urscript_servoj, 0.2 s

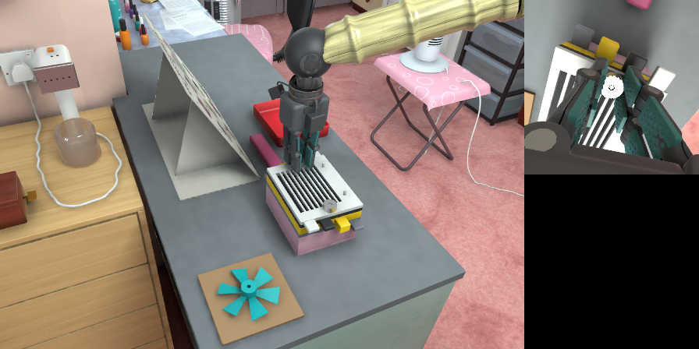R joints 130 33 45 96 -58 -69 -120, 786 -189 121, 0 0 -100, -28 -96 0, 20. Torso joints 506. Base. Camera 331 394 705, 52 -55 -65, -71 -70 2
servoj([2.2618, 0.5772, 0.7914, 1.6734, -1.0088, -1.2110, -2.0900])
rq_move(211)
set_torso([0.506])
set_base([0.000, 0.000, 0.0000])

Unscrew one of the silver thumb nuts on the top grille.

servoj([2.2298, 0.6036, 0.8443, 1.6768, -1.0481, -1.2428, -2.4511])
rq_move(176)
set_base([0.000, 0.000, -0.0002])
